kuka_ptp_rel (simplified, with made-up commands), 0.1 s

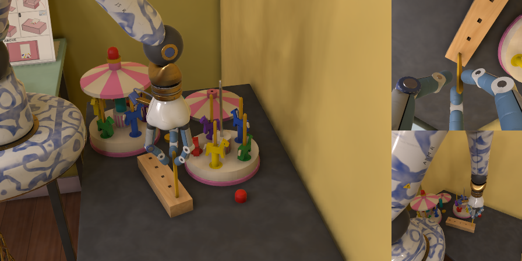R joints 49 30 38 125 -32 35 -2, 412 -107 150, -1 0 -100, 97 25 -1, 15, tips 0 -15 147, 14 8 147, -13 8 147. Torso joints 571. Base. Camera 339 -945 759, 12 83 -55, 98 -18 -4

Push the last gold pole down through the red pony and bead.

GRIP(7.1)
SET_thumb({thumb_x 0.0, thumb_y 1.8, thumb_z 0.0})
SET_index({index_x -1.4, index_y -0.7, index_z 0.0})
SET_middle({middle_x 1.4, middle_y -0.7, middle_z 0.0})
